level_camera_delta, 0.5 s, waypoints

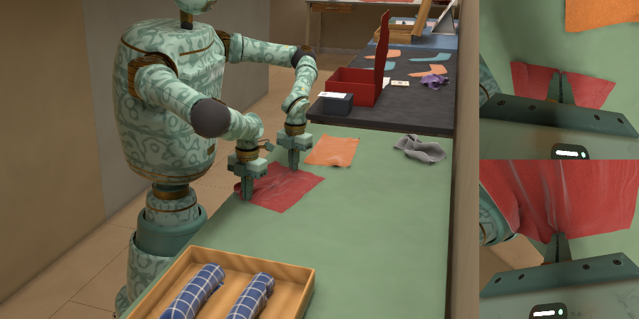R 19 696 1435, 0 100 1, 80 1 -60, 2. L 175 697 1648, 0 100 0, 78 0 -62, 3. Base. Camera 1512, 0 38 93, 100 0 0

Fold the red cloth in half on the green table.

R508453498500500500499 L506453499500500500499 B500500500
